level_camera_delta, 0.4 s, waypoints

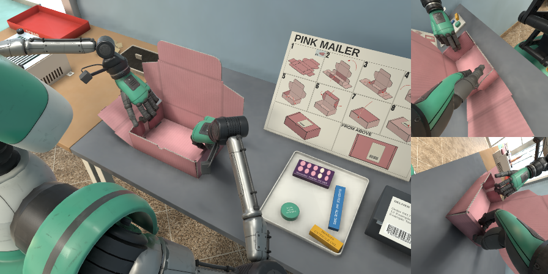R -16 730 659, 26 91 33, -83 3 55, 12, tips 19 41 125, 23 69 124, 5 68 123, -10 43 56, -22 42 51. L -256 717 797, -19 97 13, -83 -23 51, 0, tips 65 -96 80, 23 -81 105, 5 -84 111, -13 -79 106, -32 -69 91. Base. Camera 783, -4 72 69, 100 5 0

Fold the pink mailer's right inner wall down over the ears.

R502503499511500518488t504527486i499492499m500491497r500500500l500500500 L497508500500501502500i501496502r499498501l499500500 B499500499
